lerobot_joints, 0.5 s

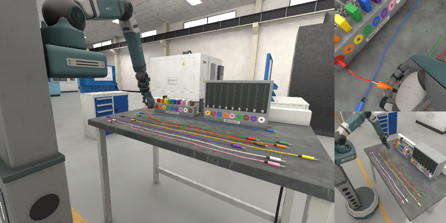R joints -15 59 98 2 107, 625 179 75, 30 67 -68, 19 -74 -65, 1, tips 18 34 106, 19 56 108, 7 45 62. Torso joints 820. Base. Camera -201 -573 260, 81 56 -20, 57 -82 0
{"j1.pos": -14.9, "j2.pos": 59.1, "j3.pos": 97.6, "j4.pos": 1.9, "j5.pos": 107.4, "grip.pos": 1, "thumb_x.pos": 18.1, "thumb_y.pos": 34.3, "thumb_z.pos": 106.3, "index_x.pos": 19.2, "index_y.pos": 55.7, "index_z.pos": 108.0, "middle_x.pos": 6.7, "middle_y.pos": 44.7, "middle_z.pos": 62.5, "t1.pos": 820.0, "forward.pos": 0.0, "left.pos": 0.0, "turn_left.pos": 0.0}

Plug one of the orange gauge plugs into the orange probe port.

{"j1.pos": -13.5, "j2.pos": 69.1, "j3.pos": 77.1, "j4.pos": 17.0, "j5.pos": 121.8, "grip.pos": 0, "thumb_x.pos": 19.1, "thumb_y.pos": 41.3, "thumb_z.pos": 103.3, "index_x.pos": 20.2, "index_y.pos": 48.7, "index_z.pos": 104.0, "middle_x.pos": 6.7, "middle_y.pos": 44.8, "middle_z.pos": 62.4, "t1.pos": 820.0, "forward.pos": 0.1, "left.pos": 0.0, "turn_left.pos": 0.0}
